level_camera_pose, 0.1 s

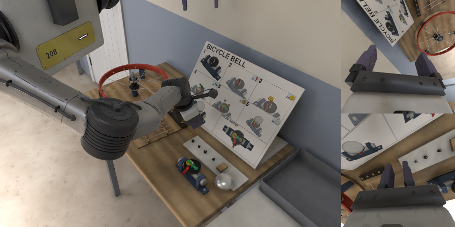R 79 629 693, 39 91 15, 32 2 -95, 23. L 99 300 922, 10 99 -14, -99 12 12, 94. Base. Camera 1539, -1 65 76, 100 1 0
R520657423539591515532502405023 L525575480510599486401512512094 B500500500

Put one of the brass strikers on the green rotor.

R520661431540589523548501413023
